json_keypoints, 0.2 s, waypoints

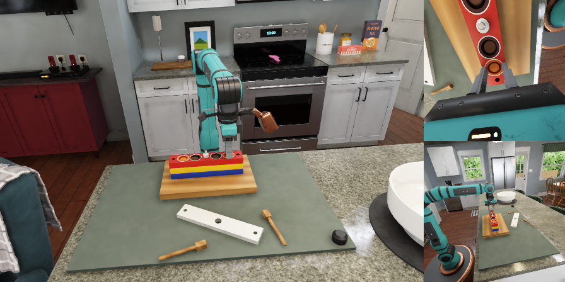R 551 217 118, 0 0 -100, -95 -30 0, 32. Base. Camera 1345 391 610, -84 -25 -48, -25 97 -5
{"arm": {"points": [551.2, 217.1, 238.2, 575.6, 224.9, 118.1, 525.9, 209.1, 118.3]}, "base": [0.0, 0.0, 0.000]}

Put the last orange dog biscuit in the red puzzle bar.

{"arm": {"points": [551.4, 217.0, 238.1, 578.7, 225.7, 118.0, 523.2, 208.2, 118.3]}, "base": [-0.1, -0.1, 0.000]}
